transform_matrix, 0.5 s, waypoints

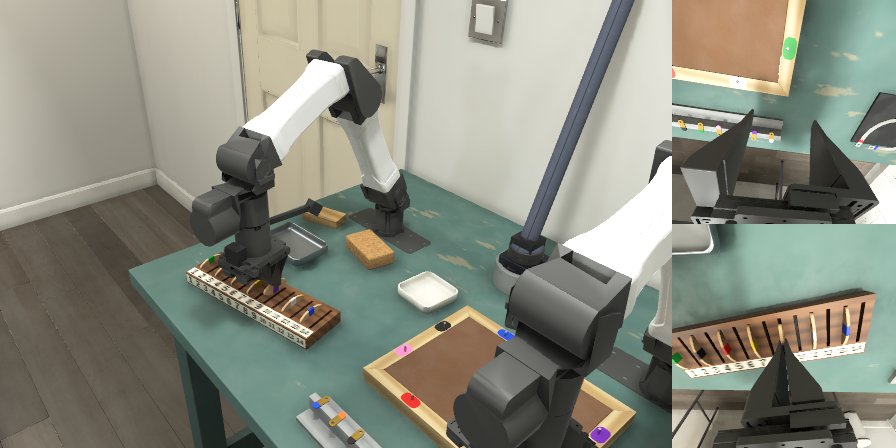R 397 -230 56, -1 0 -100, -23 97 0, 3. L 396 294 109, -2 -3 -100, 5 100 -3, 75. Camera 821 468 649, -54 -67 -51, -78 62 0
right matrix: -0.972 -0.234 -0.010 0.397 -0.234 0.972 0.002 -0.230 0.009 0.005 -1.000 0.056; gripper: 0.003
left matrix: -0.999 0.050 -0.020 0.396 0.051 0.998 -0.030 0.294 0.019 -0.031 -0.999 0.109; gripper: 0.075

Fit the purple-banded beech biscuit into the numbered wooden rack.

right matrix: -0.970 -0.243 -0.015 0.395 -0.243 0.970 0.001 -0.231 0.014 0.005 -1.000 0.053; gripper: 0.000
left matrix: -0.999 0.051 -0.020 0.396 0.051 0.998 -0.030 0.294 0.019 -0.031 -0.999 0.109
